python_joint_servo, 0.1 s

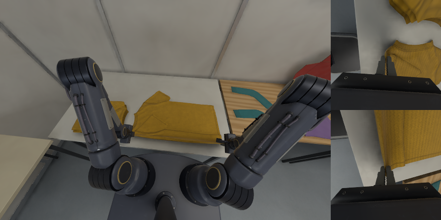R joints 13 38 -34 136 -45 -22 -83, 305 -354 53, 29 0 -96, 96 0 29, 3. L joints 0 43 -29 143 -16 -27 -96, 304 271 54, 29 0 -96, 96 0 29, 4. Torso joints 593. Base. Head 6 56. Camera 43 7 794, 55 6 -83, 10 -100 0
right.servo_j([0.232, 0.663, -0.602, 2.370, -0.790, -0.381, -1.447])
right.gripper.move(0.003)
left.servo_j([0.008, 0.756, -0.512, 2.504, -0.283, -0.476, -1.668])
left.gripper.move(0.004)
torso.move(0.593)
base.move(0.000, 0.000, 0.000)
head.move(0.099, 0.979)

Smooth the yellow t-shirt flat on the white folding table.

right.servo_j([0.251, 0.741, -0.640, 2.390, -0.760, -0.468, -1.495])
right.gripper.move(0.000)
left.servo_j([0.056, 0.840, -0.508, 2.532, -0.278, -0.582, -1.692])
left.gripper.move(0.006)
